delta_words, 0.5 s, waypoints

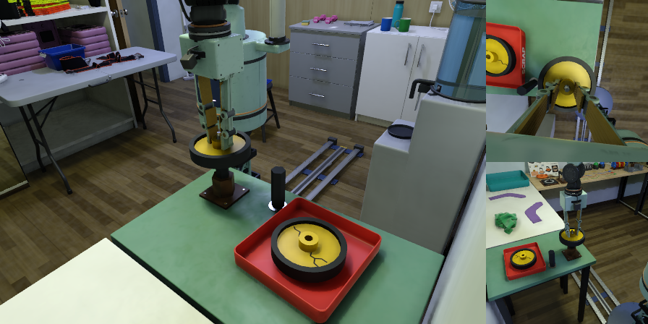R -75 372 730, 0 100 0, -73 0 69, 38. Camera 553, -2 53 85, 100 5 0

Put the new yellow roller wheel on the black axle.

R tipaway 0 open 23
